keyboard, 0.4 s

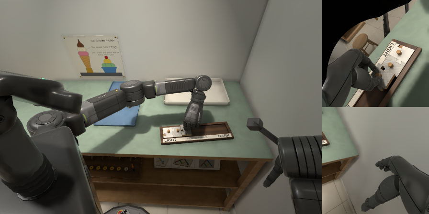R 311 457 216, 0 100 0, 85 0 53, 96, tips 15 -12 123, 21 106 124, 4 106 125, -13 107 122, -28 104 102. L 105 635 527, -3 100 6, 38 -4 92, 1, tips 15 -35 125, 16 -58 126, 6 -44 66, -10 -41 59, -22 -40 53. Base. Camera 693, -2 69 73, 100 3 0

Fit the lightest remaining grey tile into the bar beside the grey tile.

L> d3 w2 e1 l1 x1
